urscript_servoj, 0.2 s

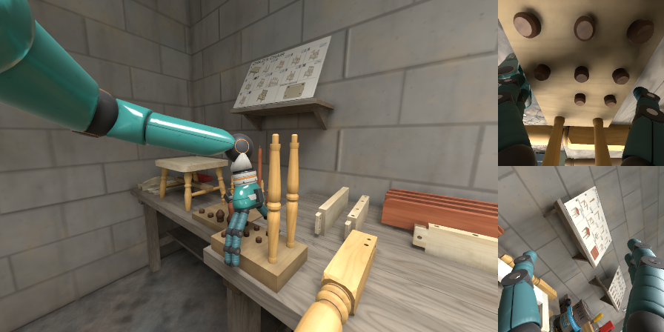R joints 22 28 16 132 -8 -24 60, 547 -354 1026, 94 -4 34, -32 -40 86, 126, tips 0 -75 146, 12 74 147, -12 74 147. L joints 49 81 -37 102 91 -68 -149, 458 346 709, 1 -26 -97, 100 6 -1, 126, tips 0 84 140, 12 -84 141, -12 -83 141. Torso joints 384. Base. Head 46 9. Camera 160 67 966, 69 71 -16, 72 -70 0
servoj([0.3769, 0.4968, 0.2783, 2.3095, -0.1422, -0.4177, 1.0443]) # right
rq_move(0) # right
set_thumb([0.000, -0.075, 0.146]) # right
set_index([0.012, 0.074, 0.147]) # right
set_middle([-0.012, 0.074, 0.147]) # right
servoj([0.8578, 1.4156, -0.6473, 1.7819, 1.5874, -1.1947, -2.5919]) # left
rq_move(0) # left
set_thumb([0.000, 0.084, 0.140]) # left
set_index([0.012, -0.084, 0.141]) # left
set_middle([-0.012, -0.083, 0.141]) # left
set_torso([0.384])
set_base([0.000, 0.000, 0.0000])
set_head([0.8013, 0.1626])

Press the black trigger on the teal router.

servoj([0.8673, 1.4442, -0.6265, 1.8057, 1.6143, -1.2168, -2.5802]) # left
set_base([0.000, 0.000, -0.0001])
